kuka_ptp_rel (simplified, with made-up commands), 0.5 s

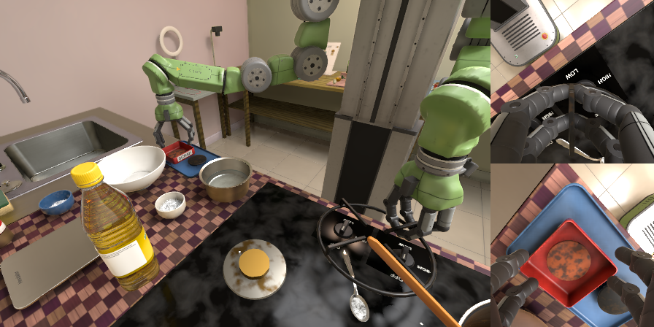R joints 43 1 69 34 133 130 -50, 428 -526 51, 0 0 -100, -76 64 0, 94, tips 18 -55 146, 18 55 146, -18 49 146, -18 -49 146. L joints 1 -50 87 75 116 151 -8, 369 210 72, -4 3 -100, 55 84 0, 0, tips 19 6 146, 18 -9 146, -18 -5 145, -18 5 146. Torso joints 795. Base. Camera 797 192 444, -59 -58 -56, -68 74 -5

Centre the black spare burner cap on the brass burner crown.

R: PTP_REL {A1 -7.23, A2 -15.87, A3 11.84, A4 6.14, A5 -2.07, A6 2.92, A7 -12.72}
R: GRIP(81.4)
R: SET_thumb({thumb_x 0.0, thumb_y 3.4, thumb_z 0.1})
R: SET_index({index_x 0.0, index_y -2.0, index_z 0.1})
R: SET_middle({middle_x 0.0, middle_y -1.1, middle_z 0.3})
R: SET_ring({ring_x 0.0, ring_y 1.1, ring_z 0.3})
L: PTP_REL {A1 -0.10, A2 0.08, A3 0.00, A4 -0.09, A5 -0.05, A6 0.03, A7 0.06}
